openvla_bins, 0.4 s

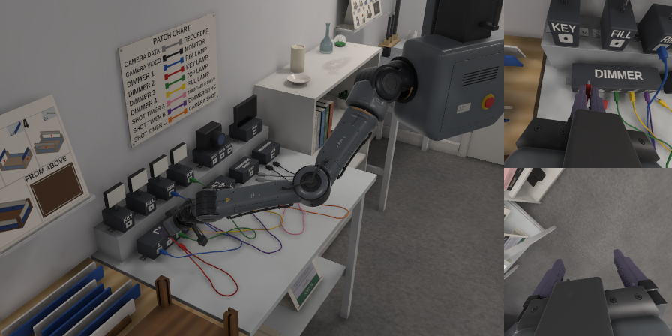R 809 -243 2268, 0 86 51, 88 -24 40, 94. L -274 198 1657, -54 36 76, 65 -39 65, 11. Base. Camera 1126, 0 -86 -51

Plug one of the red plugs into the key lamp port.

128 128 128 128 128 128 255 83 115 115 127 106 114 0 128 128 128
